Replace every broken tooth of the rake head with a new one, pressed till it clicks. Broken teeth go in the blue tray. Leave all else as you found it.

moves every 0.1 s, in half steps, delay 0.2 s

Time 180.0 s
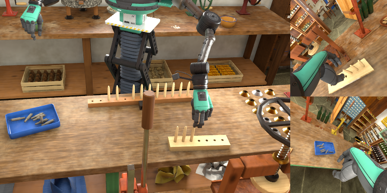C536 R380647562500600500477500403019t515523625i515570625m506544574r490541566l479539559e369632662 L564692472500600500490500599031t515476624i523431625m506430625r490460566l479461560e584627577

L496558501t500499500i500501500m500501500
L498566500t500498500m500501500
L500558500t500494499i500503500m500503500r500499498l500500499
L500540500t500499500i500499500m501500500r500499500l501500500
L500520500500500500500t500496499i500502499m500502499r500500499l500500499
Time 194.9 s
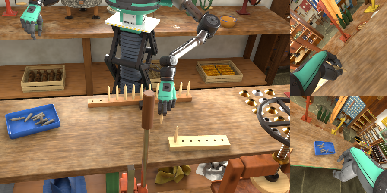C536 R380647562500600500477500403019t515523625i515570625m506544574r490541566l479539559e369632662 L527697494501600500507500600003t516460624i522442623m503442622r490460566l478461560e585633581

L396500548502520502500
L396498548502520500500
L396498548502520500500
L398500548502518502500e451522481
L398500548502518502500e447520482
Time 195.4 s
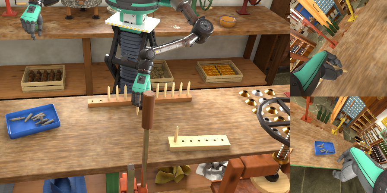C536 R380647562500600500477500403019t515523625i515570625m506544574r490541566l479539559e369632662 L499697507501600502525498597003t516460624i522442623m503442622r490460566l478461560e576638577

L396498548500520500500e441520483
L396498548500520500500e438520486
L402498551500520500500e440518488
L411500555502520500500
L431502561502514502500
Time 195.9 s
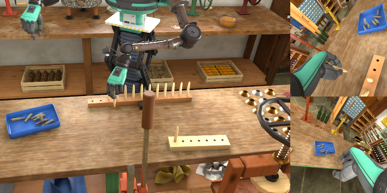C536 R380647562500600500477500403019t515523625i515570625m506544574r490541566l479539559e369632662 L472697521501600503542497591003t516460624i522442623m503442622r490460566l478461560e561644573

L454506565
L477514556
L489518537
L496520519
L499516506500500500500
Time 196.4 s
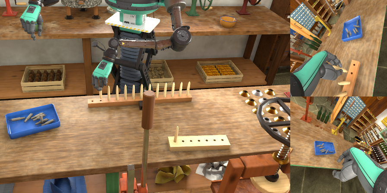C536 R380647562500600500477500403019t515523625i515570625m506544574r490541566l479539559e369632662 L456698536502600504550496586003t516460624i522442623m503442622r490460566l478461560e552649574

hold
hold
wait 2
L500500500
hold
hold
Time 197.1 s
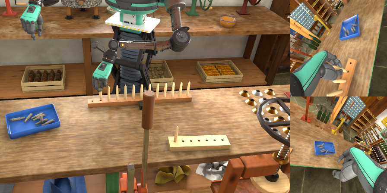C536 R380647562500600500477500403019t515523625i515570625m506544574r490541566l479539559e369632662 L455702539502600504550496586003t516460624i522442623m503442622r490460566l478461560e552650575

hold
L500502502
L498504502
L498506502
L498508500
L500510500
L502510498
L502510498
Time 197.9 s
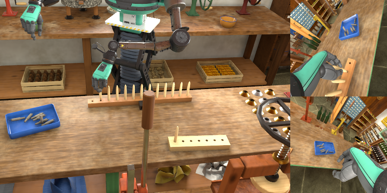C536 R380647562500600500477500403019t515523625i515570625m506544574r490541566l479539559e369632662 L455703539502600504550496586003t516460624i522442623m503442622r490460566l478461560e551651575

L502510500498500500500
L500510502
L500510502498500502500
L500512502
L502512500
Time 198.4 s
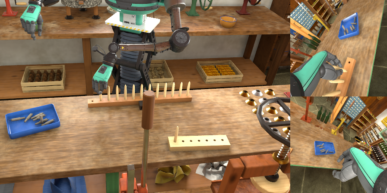C536 R380647562500600500477500403019t515523625i515570625m506544574r490541566l479539559e369632662 L455706539502600503550497586003t516460624i522442623m503442622r490460566l478461560e551652576

L502510500
hold
hold
hold
Lt500494498i500503499m500503499
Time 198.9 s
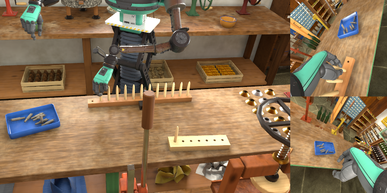C536 R380647562500600500477500403019t515523625i515570625m506544574r490541566l479539559e369632662 L456709539501600503551497586003t516460624i522442623m503442622r490460566l478461560e552652577

Lt500499500i500501500m500501500
Lt500501500i500499500m500499500
Lt500502500i500498500m500498500
Lt500502500i500497500m500498500
Lt500502500i500497500m500497500
Lt500510500i500491501m500491501
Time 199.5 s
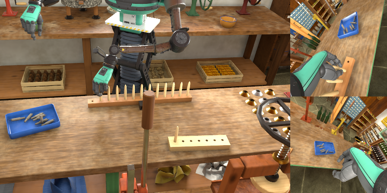C536 R380647562500600500477500403019t515523625i515570625m506544574r490541566l479539559e369632662 L456708539501600503550497586006t516462624i522440623m503440622r490460566l478461560e552652577

Lt499513500i501490502m502490502
hold
Li501498501m503498502
Li501501500m502501501
Lm501501501
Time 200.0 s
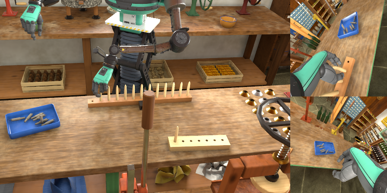C536 R380647562500600500477500403019t515523625i515570625m506544574r490541566l479539559e369632662 L456708539501600503550497586029t515474624i523429625m504430624r490460566l478461560e552652577

L500492500
L500472500e504488491
L500448500e505482485
L500424500e507478482
L513416491500498500500e512476481
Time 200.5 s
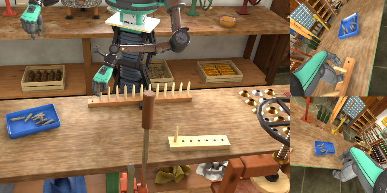C536 R380647562500600500477500403019t515523625i515570625m506544574r490541566l479539559e369632662 L456706539501600502551498586031t515476624i524430625m506430625r490460566l478461560e552651576

L539434472500492500500e530474488
L566462452500486500500e546476495
L580484441500484500500e553476501
L587496437500484500500
L587500437500482498500
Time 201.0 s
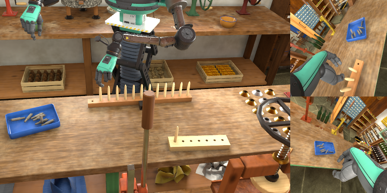C536 R380647562500600500477500403019t515523625i515570625m506544574r490541566l479539559e369632662 L463689533500600502546498589031t515476624i524430625m506430625r490460566l478461560e558645573

L587500437500482498500
L585500438498482500500
L585498438498482500500
L587500437500482498500
L587500437500484498500e532474506
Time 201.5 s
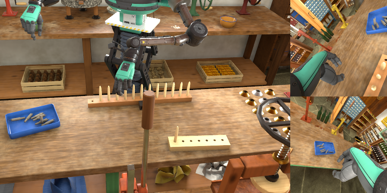C536 R380647562500600500477500403019t515523625i515570625m506544574r490541566l479539559e369632662 L485689516500600502531499595031t515476624i524430625m506430625r490460566l478461560e571640575

L587500437498484500500
L587498437498482500500
L586498439500482498500
L585498438500482498500
L585500438498482500500
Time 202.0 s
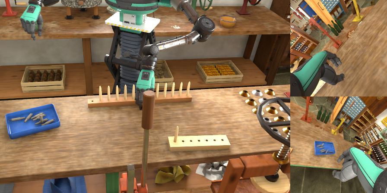C536 R380647562500600500477500403019t515523625i515570625m506544574r490541566l479539559e369632662 L508689499500600501515499599031t515476624i524430625m506430625r490460566l478461560e579634577

L587498437498484500500
L587498437498484498500
L584498440498482498500
L575502446498482500500
L564506454498484500500e484496483
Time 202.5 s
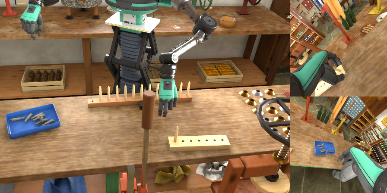C536 R380647562500600500477500403019t515523625i515570625m506544574r490541566l479539559e369632662 L531688481500600500500500600031t515476624i524430625m506430625r490460566l478461560e580632576

L543516469e487496486
L521520483500498498500
L507514494
hold
L500498500
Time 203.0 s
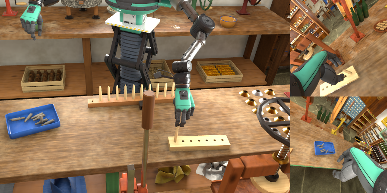C536 R380647562500600500477500403019t515523625i515570625m506544574r490541566l479539559e369632662 L545691471500600500489500599031t515476624i524430625m506430625r490460566l478461560e577631573

hold
hold
hold
L498518500t500497500i500503500m500503500
L498538500t501495499i500501500m500502499r500500499l501500499
L498560500t500498500i500501500m500502500r499500500l501500500
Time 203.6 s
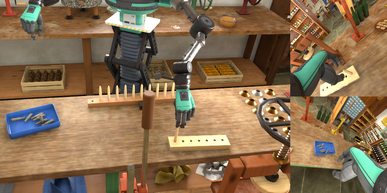C536 R380647562500600500477500403019t515523625i515570625m506544574r490541566l479539559e369632662 L545692470500600500489500599030t515476624i524430625m506430625r490460566l478461560e576631573

L500568500t500498500m500501500
L498560500t500495499i499503500m500503500r500500499l500500499
L500542500t500499500i499500500m500501500r501500500l499500500
L500522502t500502500i500501500l500500501
L500506502r500500501l500500501
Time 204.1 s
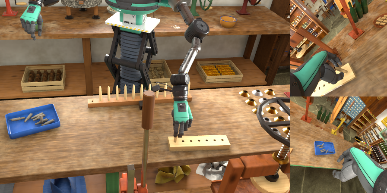C536 R380647561500600500477500403019t515523625i515570625m506544574r490541566l479539559e369632662 L545707470500600500489500599021t515470624i523433625m506434625r490460565l479461559e571636572

hold
hold
Lt500496500i498502500m499503500
Lt500495500i498505498m499505498
Lt500495500i499505499m499505498
Lt500494500i500505499m499505498
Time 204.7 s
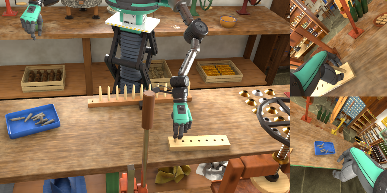C536 R380647562500600500477500403019t515523625i515570625m506544574r490541566l479539559e369632662 L545709470500600500489500599023t515472624i523434625m506434625r490460566l478461560e570637572

L500500500t501494500i500505499m499505498
Lt501494499i499505498m499505497
Lt501493499i499505498m500505498
Lt501492498i499505498m500505497
Lt500492498i500505498
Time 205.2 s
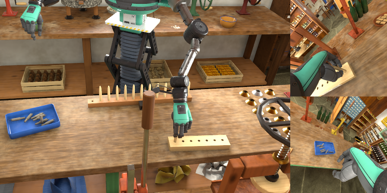C536 R380647562500600500477500403019t515523625i515570625m506544574r490541566l479539559e369632662 L545709470500600500489500599007t516464624i522442623m504442622r490460566l478461560e570637572

Lt500490497
Lt499490497m501503498
hold
L500496500
L500482500
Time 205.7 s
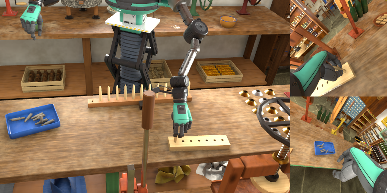C536 R380647562500600500477500403019t515523625i515570625m506544574r490541566l479539559e369632662 L545709470500600500489500599004t516462624i522443622m504444621r490460566l478461560e570637572

L500464502
L499446513
L493442528
L478460552500502500500
L457484568500506502500
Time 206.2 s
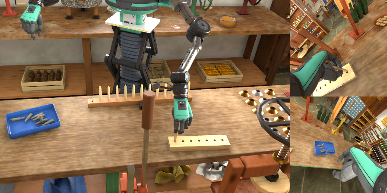C536 R380647561500600500477500403019t515523625i515570625m506544574r490541566l479539559e369632662 L545702471500600500489500599004t515462624i522443622m504443621r490460566l478461560e574635573

L430498567502512502500
L411502553502518500500e500502502
L401502545502520500500
L400500541502518500500
L401500543502518502500
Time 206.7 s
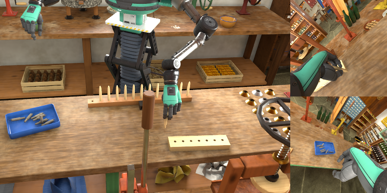C536 R380647562500600500477500403019t515523625i515570625m506544574r490541566l479539559e369632662 L531697486500600500497500600004t515462624i522443622m504443621r490460566l478461560e582634578

L403500544502518502500
L401498545502518502500
L401498543502518500500
L401500543502520500500e460516484
L403500543502520500500e458514484
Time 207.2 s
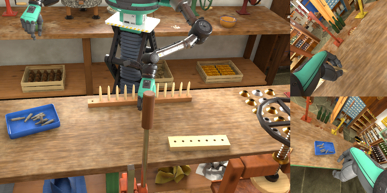C536 R380647562500600500477500403019t515523625i515570625m506544574r490541566l479539559e369632662 L505697498500600501514499599004t515462624i522443622m504443621r490460566l478461560e575639576

L403498543500518502500e454516487
L401496543500518502500e449516488
L403500544502518500500e445516489
L403500544502518500500e441516490
L403500544500518500500e439514490
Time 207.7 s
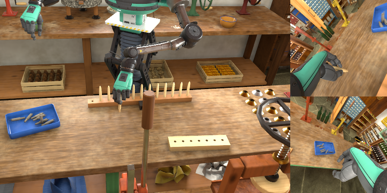C536 R380647562500600500477500403019t515523625i515570625m506544574r490541566l479539559e369632662 L479697510501600502531498595004t515462624i522443622m504443621r490460566l478461560e563643573

L403498544500518500500e437510493
L410500547500518502500
L421500553500516502500
L443504561500510500500
L464504563
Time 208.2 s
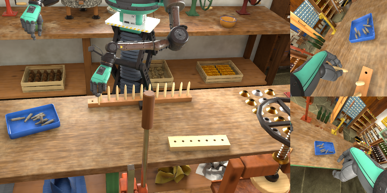C536 R380647562500600500477500403019t515523625i515570625m506544574r490541566l479539559e369632662 L454697523501600503546497589004t515462624i522443622m504443621r490460566l478461560e546646571

L481512549
L493520528
L499522513
L501516504
hold
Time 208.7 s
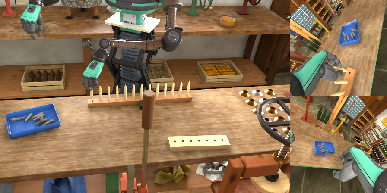C536 R380647562500600500477500403019t515523625i515570625m506544574r490541566l479539559e369632662 L445700536502600502550497586004t515462624i522443622m504443621r490460566l478461560e541650574

L500502500
hold
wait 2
L502500502
L503502504
L503506504
